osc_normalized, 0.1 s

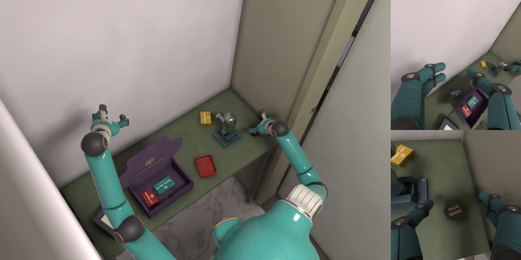R 421 -575 65, 60 -26 -76, -29 -95 10, 86, tips 0 -52 145, 12 51 147, -12 51 146. L 665 15 504, 50 -63 -59, -78 -63 0, 40, tips 0 29 146, 12 -27 147, -12 -27 147. Base. Camera -45 416 1660, 34 -41 -85, -73 -68 3

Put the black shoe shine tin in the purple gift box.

[0.002, -0.002, -0.002, 0.000, 0.000, 0.000, -0.36, 0.000, 0.000, 0.000, 0.000, 0.000, 0.000, 0.000, 0.000, 0.000, 0.000, 0.000, 0.000, 0.000, 0.000, 0.000, 0.37, 0.000, 0.000, 0.000, 0.000, 0.000, 0.000, 0.000, 0.000, 0.000, 0.000, 0.000, 0.000]
